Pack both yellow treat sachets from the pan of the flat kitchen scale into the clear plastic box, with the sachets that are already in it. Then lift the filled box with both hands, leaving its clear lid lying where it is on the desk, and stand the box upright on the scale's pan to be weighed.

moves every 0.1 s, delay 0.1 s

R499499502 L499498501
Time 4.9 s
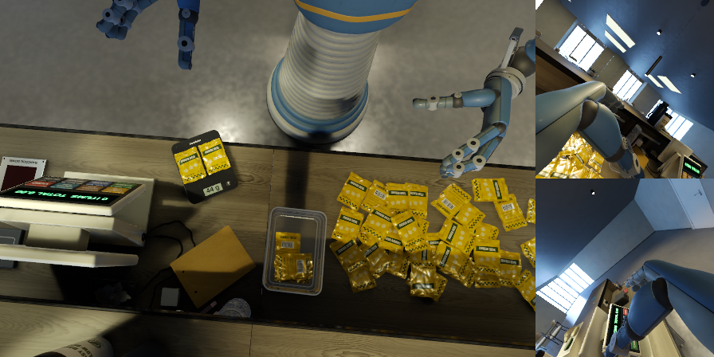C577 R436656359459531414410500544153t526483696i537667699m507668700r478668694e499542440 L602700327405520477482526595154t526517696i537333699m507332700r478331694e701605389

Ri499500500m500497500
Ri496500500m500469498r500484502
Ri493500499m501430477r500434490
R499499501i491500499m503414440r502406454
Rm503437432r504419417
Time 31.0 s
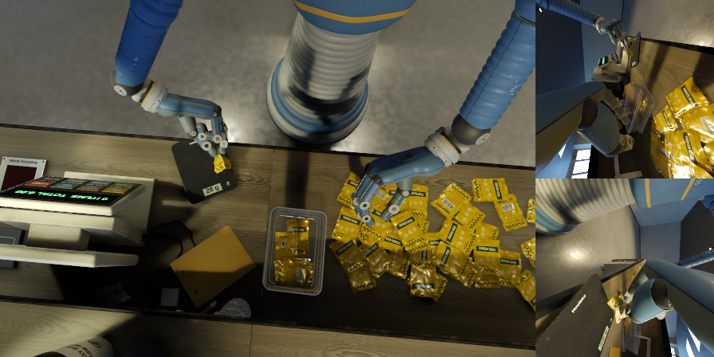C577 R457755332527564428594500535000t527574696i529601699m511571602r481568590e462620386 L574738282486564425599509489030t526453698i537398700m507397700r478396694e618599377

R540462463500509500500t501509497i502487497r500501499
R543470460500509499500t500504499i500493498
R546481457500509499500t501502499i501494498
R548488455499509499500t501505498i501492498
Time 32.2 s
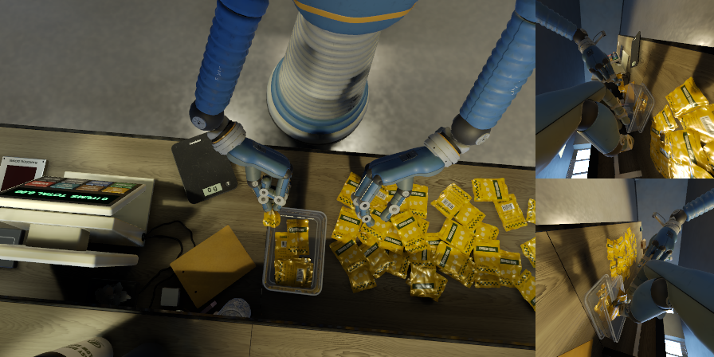C577 R499741288502566425600500504000t527572697i529599699m511572601r481569590e499604384 L574739282486564425599509489030t526453698i537398700m507397700r478396694e618599378

R548498456498508500500
R545498459498508500500
R538498466498506500500e511519495
R528498475498505500500e497515495
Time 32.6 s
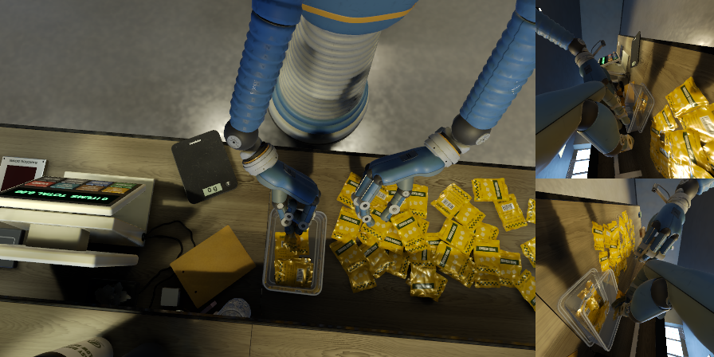C577 R516742270493565425600501492000t527572697i529599699m511572601r481569590e510608384 L574739282486564425599509489030t526453698i537398700m507397700r478396694e618599378

R516497486e489512495
R506497495499501499500
hold
R500498501t501515495i502485496
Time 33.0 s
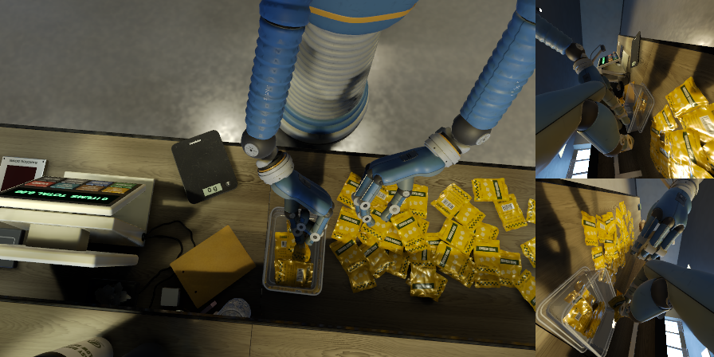C577 R522741265490565425599501488000t527572697i529599699m511572601r481569590e510609383 L574739282486564425599509489030t526453698i537398700m507397700r478396694e618599378

Rt501509497i501491498r500500499
Rt501505498i501494498
hold
hold
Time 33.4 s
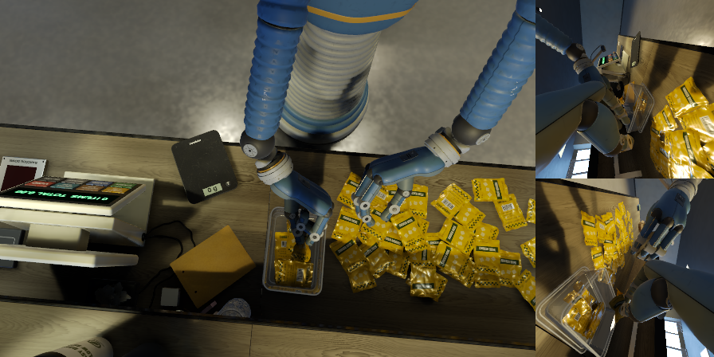C577 R522741265491565424599501489000t527572697i529600699m511572601r481569589e509609383 L574739282486564425599509489030t526453698i537398700m507397700r478396694e618599378

hold
hold
hold
R500506501
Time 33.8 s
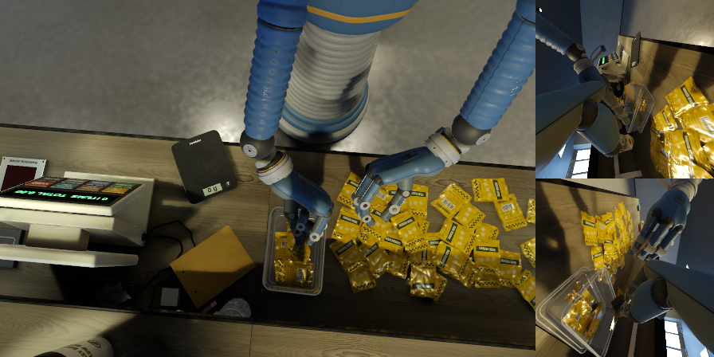C577 R522741265491565424599500489000t527572697i529599699m511572601r481569589e509609383 L574739282486564425599509489030t526453698i537398700m507397700r478396694e618599378

R500515501
R500528502
R500538502t501508498i501492498r500500501
R500543502t501507498i501493498
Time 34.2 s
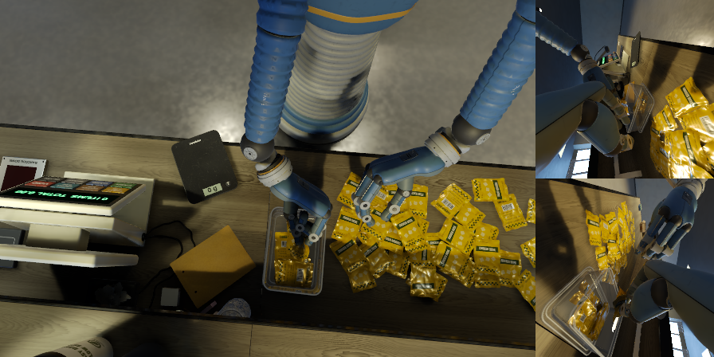C577 R522748265491565424599501489000t527572697i529599699m511572601r481569589e509613382 L574739282486564425599509489030t526453698i537398700m507397700r478396694e618599378

R500544502i501492498
R500537502t500499499i500495499m500500503r500498504
R500527503t500485501i500499500m500499511r500496510
R500515503t500480501i499503501m499500511r500499511
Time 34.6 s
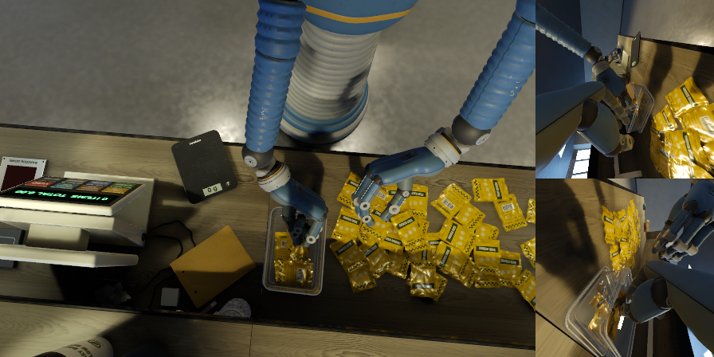C577 R522761265491565424599501489000t527572697i529599699m511572601r481569591e507626379 L574739282486564425599509489030t526453698i537398700m507397700r478396694e618599378

Rt499477501i499506501m499499514r500497511
R501500502i499504501r500499508
Rt500493500m500499506
Rm500500503r500500502
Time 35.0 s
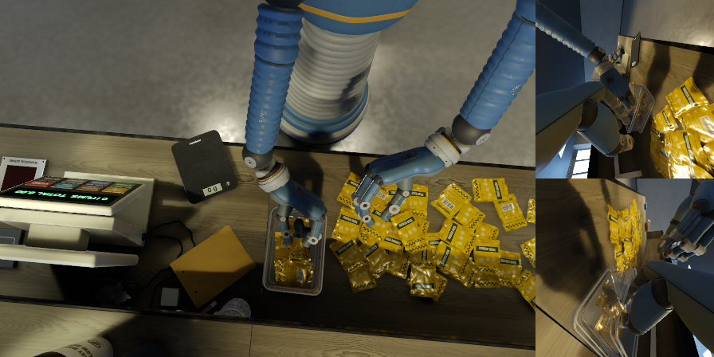C577 R522765265491564424599500489014t526547698i528604700m510570618r482565606e506629378 L574738282486564425599509489030t526453698i537398700m507397700r478396694e618599378

hold
R501497502 L500499501
R501490503 L497500500
R501481503 L492501497
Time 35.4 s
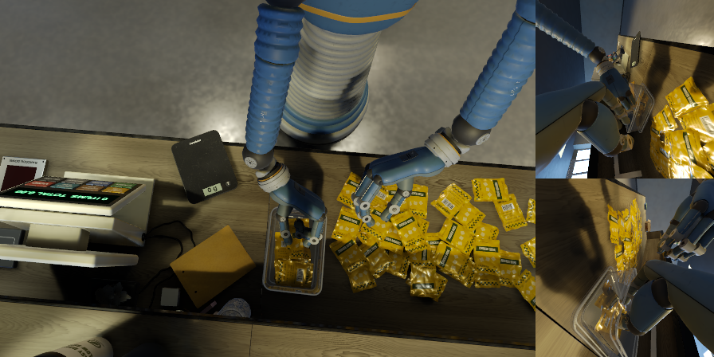C577 R522765265491565424599501489014t526547698i528603700m511570620r482565607e507629378 L574739282486564425599509489030t526453698i537398700m507397700r478396694e618599378

R501467505 L485502494
R498458506 L478504490
R489458507500500499500 L468508485e490526493
R479464507500500497500 L458511479499500500500e498533489
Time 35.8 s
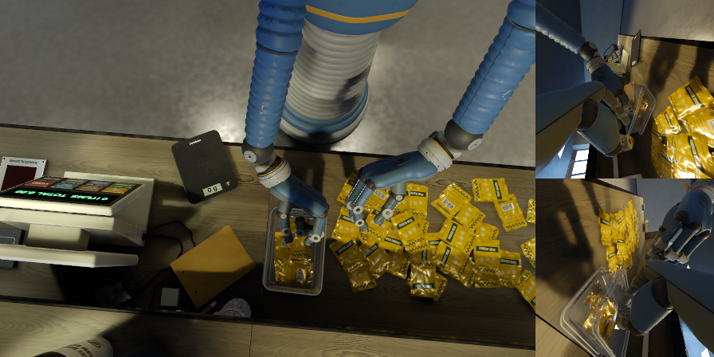C577 R522755266491564424599500489014t526547698i528603700m511570620r482565607e508621380 L569740279486564425599509489030t526453698i537398700m507397700r478396694e616602377

R467479506500500496500 L451513476e496539488
R460492505500500495500i501500500 L450513475e491543489
R458500505500500495500 L452512476e491544490
R461502505500500495500 L456511479e499544489
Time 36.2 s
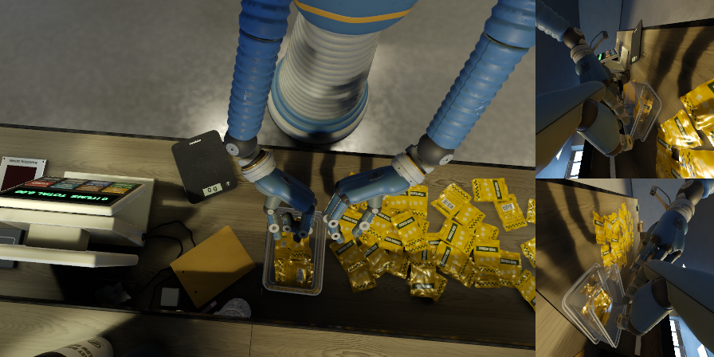C577 R513748268493564424599497488014t526547698i528603700m511570620r482565607e502614381 L555745272486565425599508489030t526453698i537398700m507397700r478396694e613611375

R469501504i499500499 L466507484e502539490
R479500504500500498500 L478503490e501531493
Ri499500500 L490500495e502523495
R497498502 L497499499499501501500e502518496
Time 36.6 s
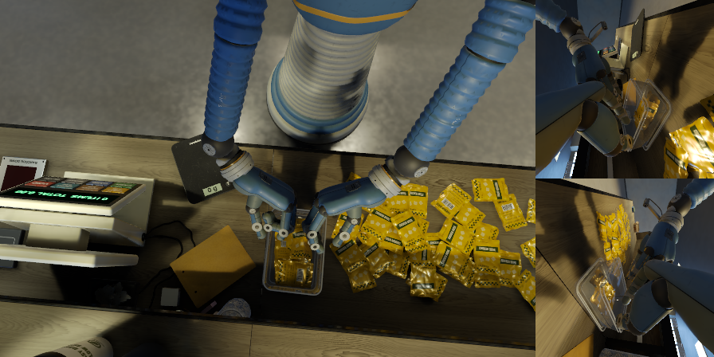C577 R501750269497565424599492489014t526547698i529603699m511570620r482565607e493617381 L541749264487565425599508489030t526453698i537397700m507397700r478396694e611620373

hold
hold
hold
hold
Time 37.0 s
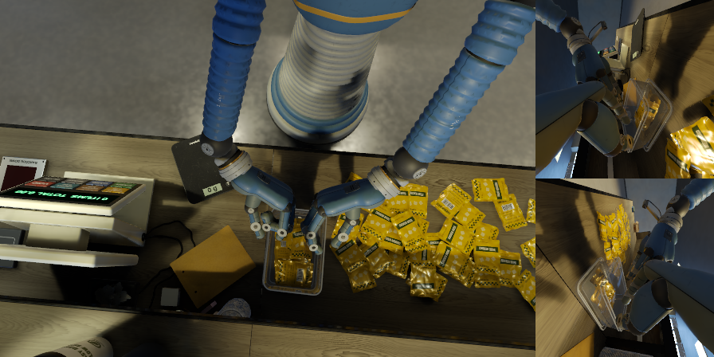C577 R500750269497565424599492489014t526547698i528603700m511570620r482565607e492617381 L541749264486564425599508489030t526453698i537397700m507397700r478396694e611621372

R501506498499500500500 L500506499
R501515495 L499515496
R501526491 L499527493
R500532488t500504500i500495500 L499534491t500496500i500505500m500505500r500504500
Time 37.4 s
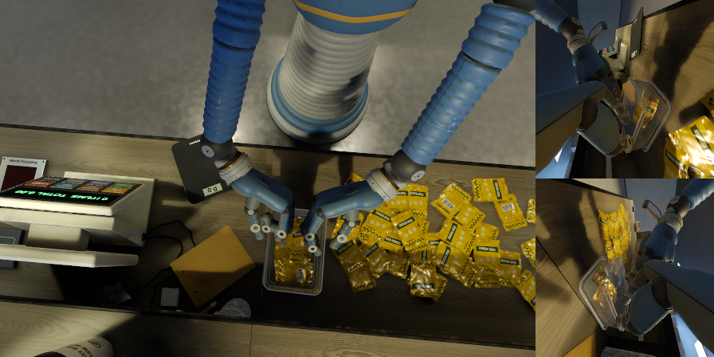C577 R500751268497564424599492489014t526547698i528603700m511570620r482565607e491620380 L540751263486564425599508488030t526453698i537397700m507397700r478396694e611624372

R500531489i501495500 L499532491499500501500t500495500i500506500r500505500
R500525492t500504500i501494500 L499526493i500506500m500506500r500505500
R501514497t500504500i501494500 L500514497t500496500i500506500m500506500r500505500
R501505500i500495500 Lt500496500i500506500m500506500r500505500
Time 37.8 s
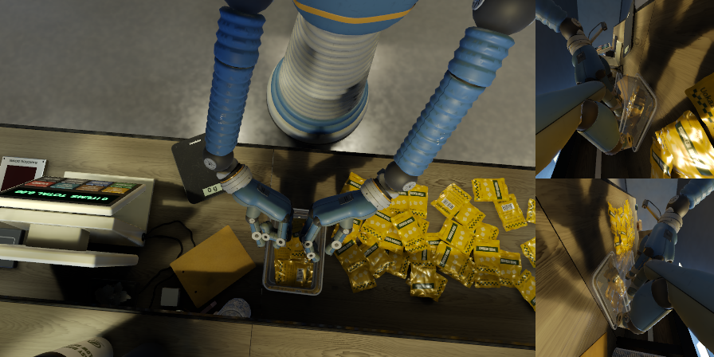C577 R500764263497565424599492489007t527551698i529598700m511570620r482565607e490632378 L539764259486564425599509488019t526448698i537403700m507402700r478401694e611637370

Rt499504500i500494500 L501499502t500496500i500506500m500506500r500505500
Rt499504500i500494500 Lt500496500i500507499m500506499r500505500
Rt500504500i501494500 Lt500496500i500507500m500506500r500505500
Rt500504500i501494500 Lt500496500i500506500m500505500r500505500
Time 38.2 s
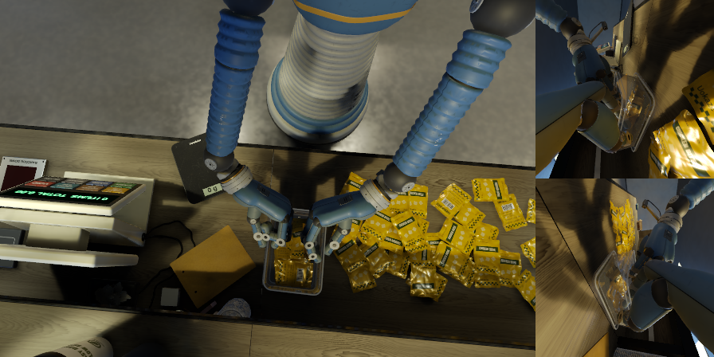C577 R500764263497564423599492489000t526555698i530591701m511570620r482565607e490634378 L539764259486564424599509488007t527444698i537411700m507410699r478408694e611640370

Rt500504500i501495500 Lt500496500i500502500m500505500r500505500
Rt500504500i500499499 Lt500496500i500500499r500505500
Rt500504500i500500499 Lt500499500i500503499m500501500r500505500
Rt500504500 Lt500497499i500506499m500501499r500506500
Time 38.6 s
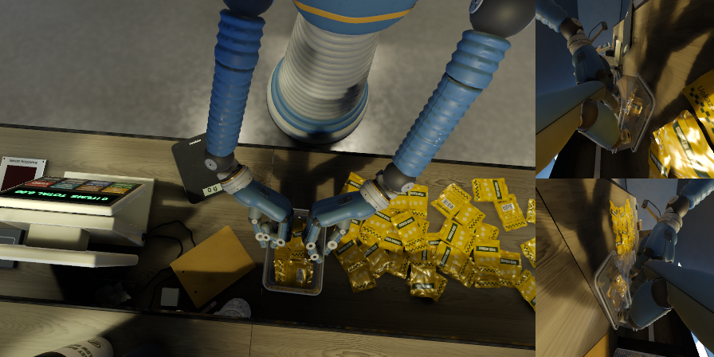C577 R500765263497564423599492489000t526560698i530588701m511570620r482565607e490634378 L539764259485564424599509488001t527440698i537413700m507414700r478414694e611640370

Rt500504500 Lt500493497i500508498m500503498
Rt500499500 Lt501490497i500508497
Rt500503499i501494499m500500498r500500498 Lt501490497
Rt501506498i502490497m500499495r500500495 L502498503t501490497i499508498m500503499
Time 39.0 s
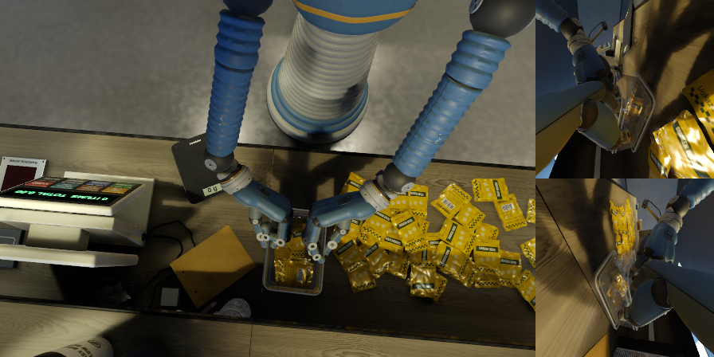C577 R500765263497564423599492489000t526562698i530589701m511570620r482565607e490634378 L539764259485564424599509488000t527440698i537415700m507415699r478419694e611640370

Rt501510497i502488496m500499495
Rm500499495r500500495
R501494502t501510497m500500495r500500495 L502494502i500508497m500504498
R501486502m500500495 L502486502
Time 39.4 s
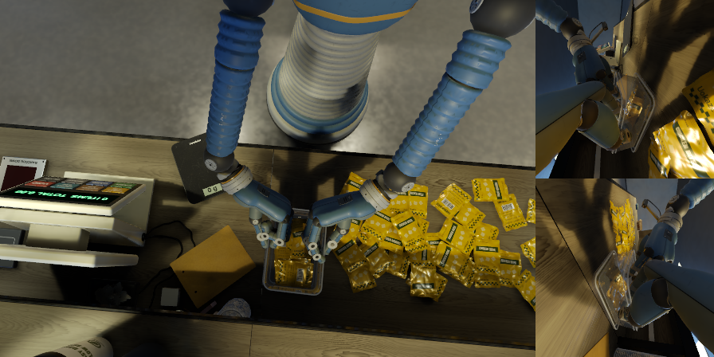C577 R500765263497564423599492489000t527563698i530587700m511569615r482565602e490634378 L539764259485564424599509488000t527439698i537416701m507415700r478419694e611640370

R499475503m500500495r500501496 L500476503
R496465506m501500495r500501496 L497465507
R487464515500500500500 L488464515
R475472526i502489496m500500495r500501496 L476472527e497480503
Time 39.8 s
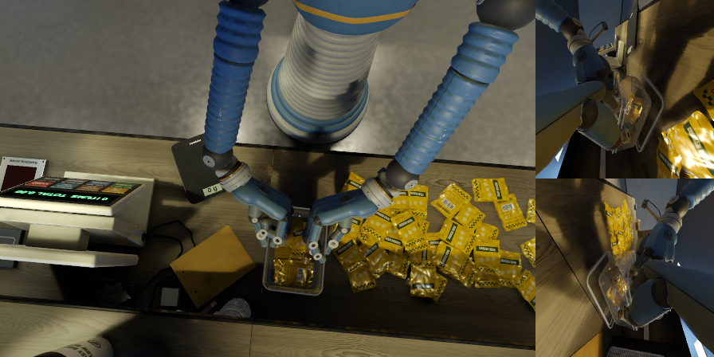C577 R499757264497564423599492489000t527564697i530588700m511569607r482566595e490628379 L538757260485564424599509488000t527440698i537416700m507415699r478419694e611634371

R463483536 L464484537e498489502
R456493542m500501496r500501497 L457494544e496496502
R454498545m500502498r500502498 L455498546e493501502
R453501547 L454499548e489503503
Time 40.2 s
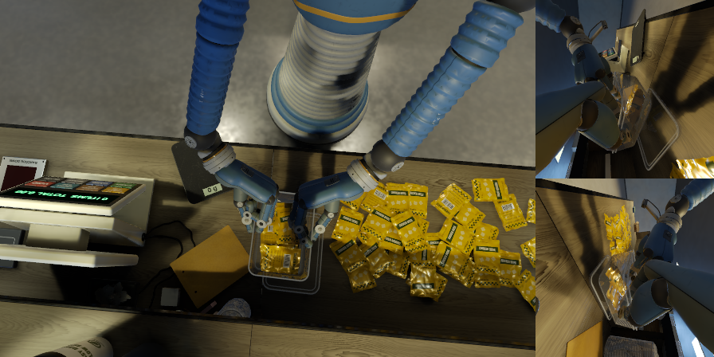C577 R489752274497563423599491489000t527564697i531588700m511570603r482567592e485619381 L528752269486564424599509489000t527440698i537416700m507415699r478419694e609625372

R453500547 L454499548e492506502
R453500547 L454500549e493510501
R453500547 L454500548e493514500
R453500547 L454500548e493516500
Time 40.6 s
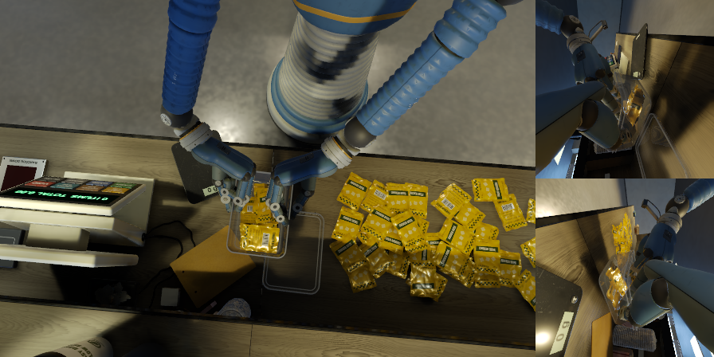C577 R472753291497563423599491489000t527564697i531588700m511571602r481569591e475615384 L511753286486564424599508489000t527440698i537416700m507415699r478419694e604622375

R453500546 L454500548e493518500
R453500547 L454500548e492520500
R452501547 L454499548e491525499
R453501547 L454499548e491528499
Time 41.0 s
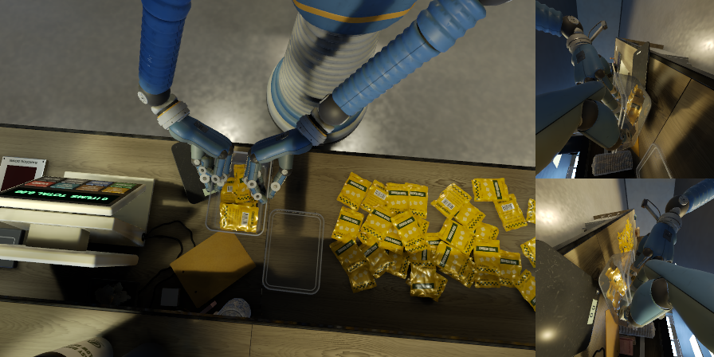C577 R456753307497563423599491489000t527564697i531588700m511571602r481569591e465614387 L495753302487564424599508489000t527440698i537416700m507415699r478419694e600624376

R453501547 L454500548e491530500
R453500547 L454500547e489533501
R454500547 L455499545e490537501
R455500545 L456499545e489540502
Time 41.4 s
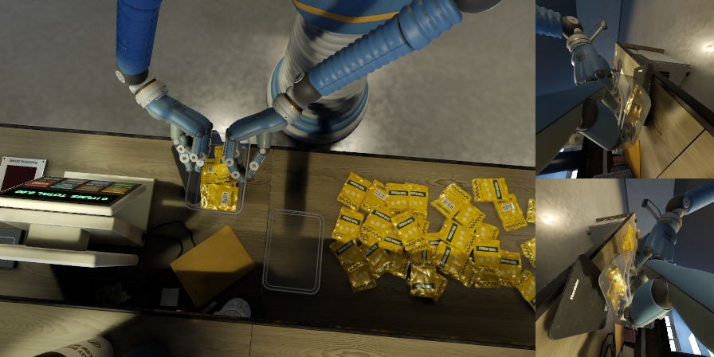C577 R440754322497563423599491489000t527564697i531588700m511571602r481569591e454614391 L479754318487564424599508489000t527440698i537416700m507415699r478419694e596630377

R460500540 L461499540e492541501
R469500532 L470499532e496539501
R479499522 L481498521e499532500
R490498512 L492498510
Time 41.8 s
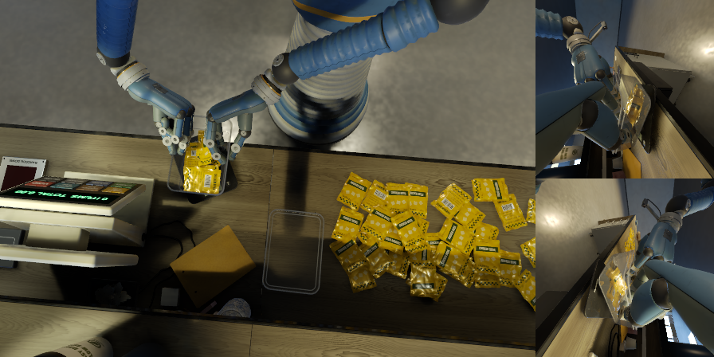C577 R427754335498563423599491489000t527564697i531588700m511571602r481569591e444616396 L466754331487564424599508489000t527440698i537416700m507415699r478419694e593641378

hold
L501498500
hold
hold
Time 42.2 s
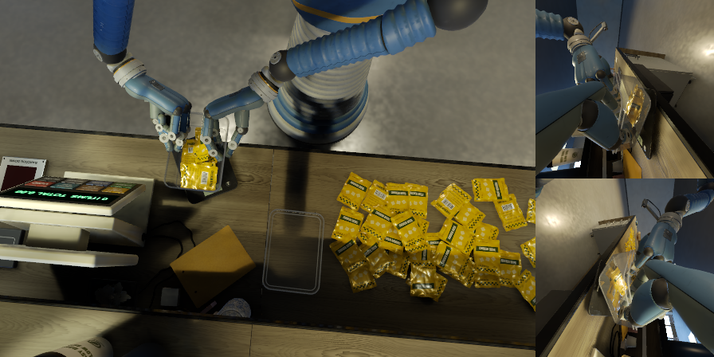C577 R425754336497564423599491489000t527564697i531588700m511571602r481569591e443616397 L464754332486564424599509489000t527440698i537416700m507415699r478419694e594644377

hold
R501505501 L502505501e499517501
R501511501 L502511501e503528500
R501516501 L502517501e503533501
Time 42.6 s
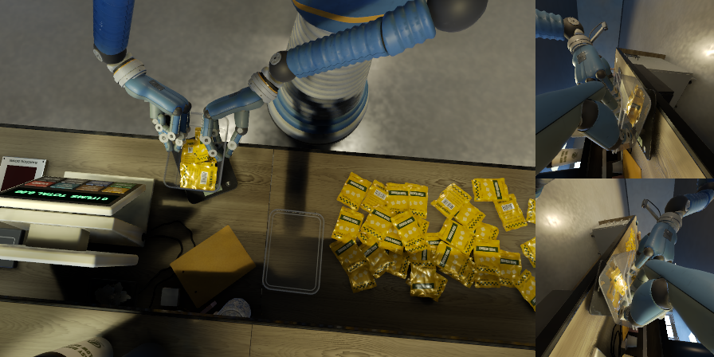C577 R425756337497564423599491489000t527564697i531588700m511571602r481569591e443616397 L464755332486564425599509488000t527440698i537416700m507415699r478419694e594646377

R501517501 L502518501
R500511502 L502511501
L502504501
R501499502
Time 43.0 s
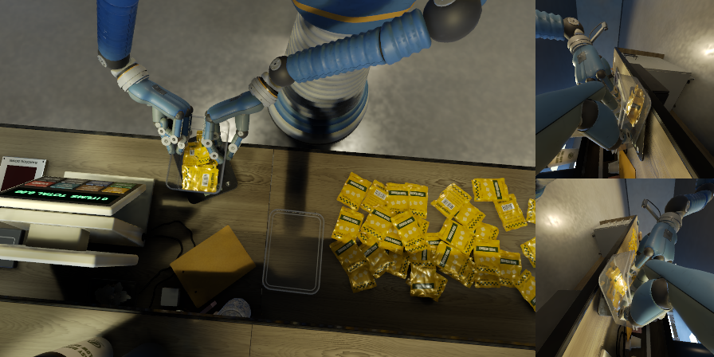C577 R425761336497564423599491489000t527564697i531588700m511571602r481569591e441622396 L464761332486564424599509489000t527440698i537416700m507415699r478419694e595654377

hold
hold
Rt501508497i501490497m500501499r500500499 Lt500491497m501502499
Rt500503499i500495499 L502500501t500496499i500503499m500501500
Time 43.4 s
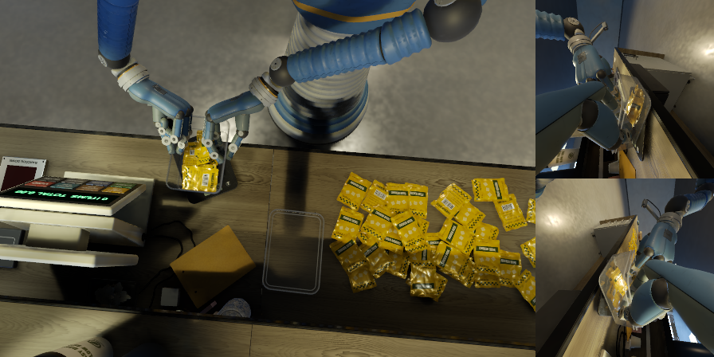C577 R425761336497564423599491489000t527564697i531588700m511571602r481569591e441622396 L464761332485564424599509488000t527440698i537416700m507415699r478419694e596654377

Rt500499500i500501500m500499500r500500501 Lt500501500i500499500m500499500
Rt500498500i500502500m500499501r500500501 Lt500502500i500498500m500498500r500498500
Rt500497500i500503499 Lt500503500i500497500m500497500r500496500
Rt501496500i500503500 Lt500504500i500496500m500496500r500495500
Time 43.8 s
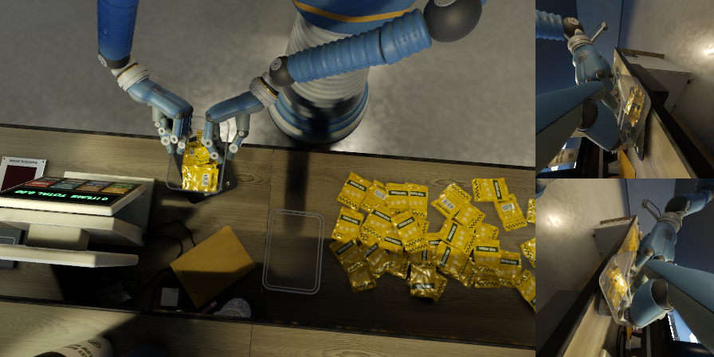C577 R425761337497564423599491489000t526562697i530590700m511571602r481569591e441622396 L464761332485564424599509488002t526441698i537414701m507413700r478418694e596654377

Rt500490500i499509499m500498504r500498505 Lt500509500i500487500m500489500r501490499
Ri499509500m500500507r500497510 Lt500507500i500488499m500489500r500490499
Rt500493500i499506500m500499506r500496510 Lt500504500r500489500
Rm500500511r500499509 Li500498499r499491501
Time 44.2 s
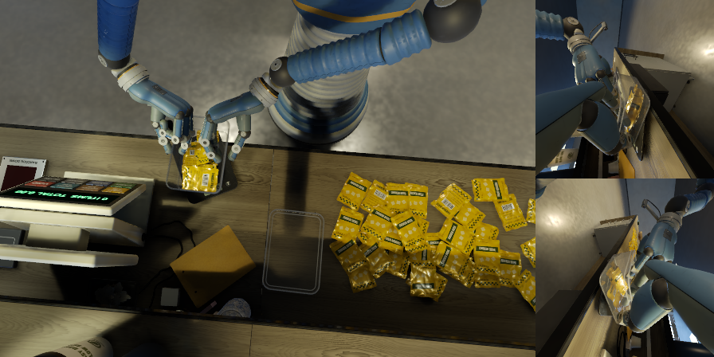C577 R425761337497564423599491489005t526553697i529599700m511570607r482566598e441622396 L464761332485564424599509488021t526449698i537402700m507403699r479408693e596654377

Rt500497500i499501500r500499506 Lt500501500i500499500m500499500r500493501
R501493502t500489501i498510500m499500508r500500504 L501493502t500509500i499491500m500491500r500488500
R501486505t500485501i498513500r500500502 L502486505t500514500i499486500m500486500r500487500
R501474509m500500503 L503475509r500488500
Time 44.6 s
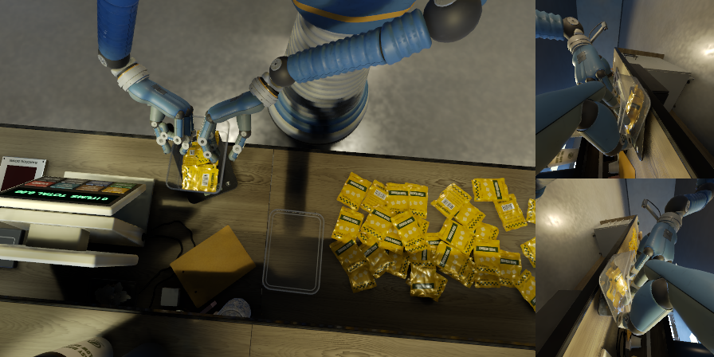C577 R425761337497564423599491489015t526546698i528604700m511570618r482564606e441622396 L464761332485564424599509488032t526454698i537396699m507397699r478395694e596654377

R502464513 L504464513e501474498
R502457520e501468509 L506458519
R501456528 L509456527
R500459537 L511461537
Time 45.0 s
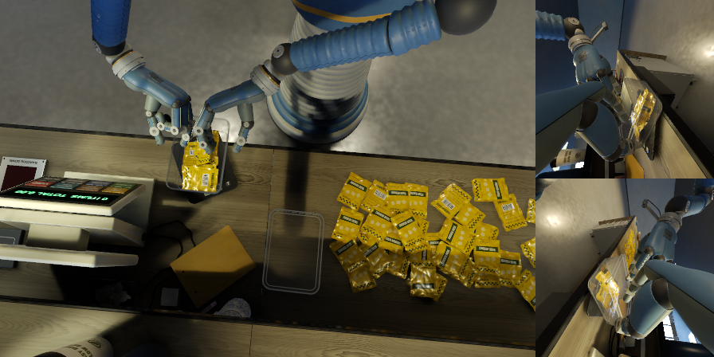C577 R425749342496564423599492488028t526537698i527612700m511570620r482565606e443612398 L465749337485564424599509488050t526463698i537387699m507387700r478386694e597645375

R498466546 L513466545e501470501
R498472550 L515473549e499477502
R498476550 L516477548e497481503
R498481542 L514482540e494486504
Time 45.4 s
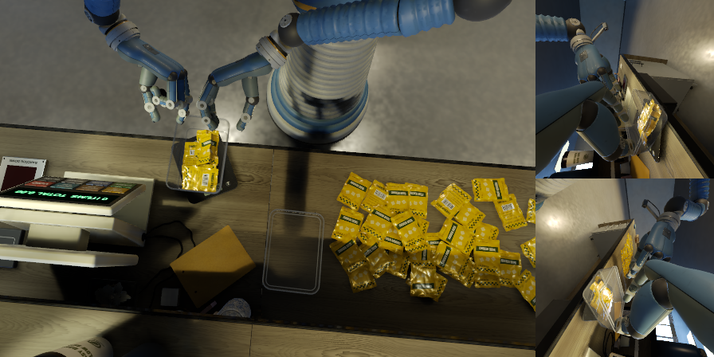C577 R424739354496564423599492488028t526537698i527612700m511570620r482565606e442600403 L469739350484564425599510488050t526463698i537387699m507387700r478386694e600634375

R499486532 L511487531
R500492520 L507491519
hold
hold
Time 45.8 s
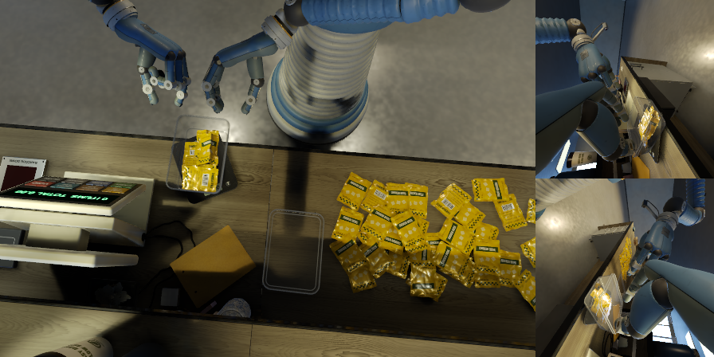C577 R424734367496564423599492489028t526537698i527612700m511570620r482565606e440596407 L473734361485564424599510488050t526463698i537387699m507387700r478386694e600630375

R501498501
hold
hold
hold
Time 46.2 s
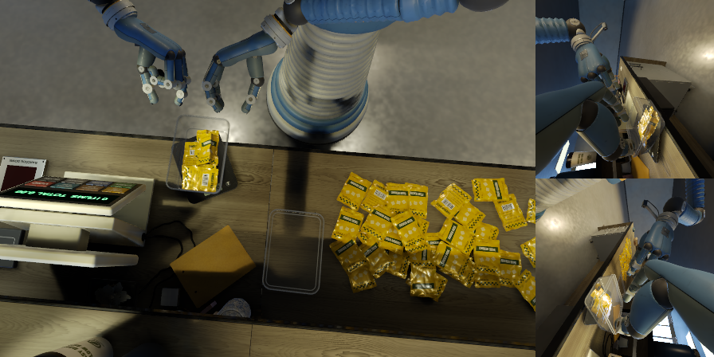C577 R423734367497564423599491489028t526537698i527612700m511570620r482565606e440596407 L473734361485564424599509488050t526463698i537387699m507387700r478386694e599629375

hold
R502498501
hold
hold
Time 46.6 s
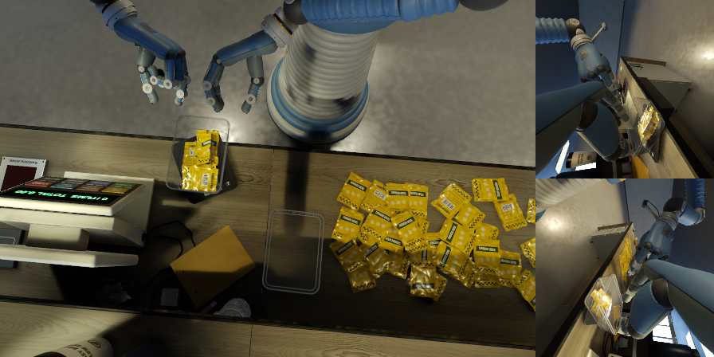C577 R424734367497564423599491489028t526537698i527612700m511570620r482565606e440596407 L473734362485564424599509488050t526463698i537387699m507387700r478386694e599629376

L501498501
hold
hold
hold
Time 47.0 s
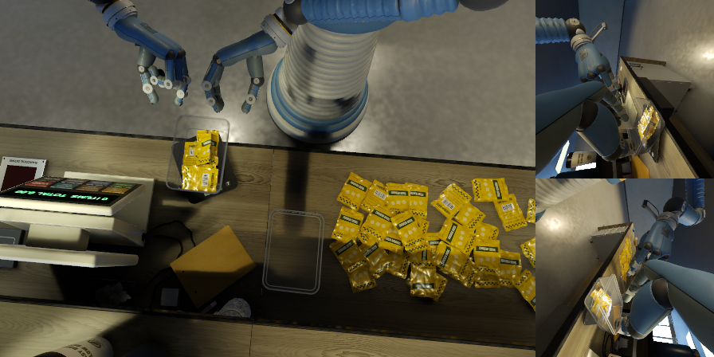C577 R424734367497564423599491489028t526537698i527612700m511570620r482565606e440596407 L473734362485564424599509488050t526463698i537387699m507387700r478386694e599629376

hold
hold
hold
hold
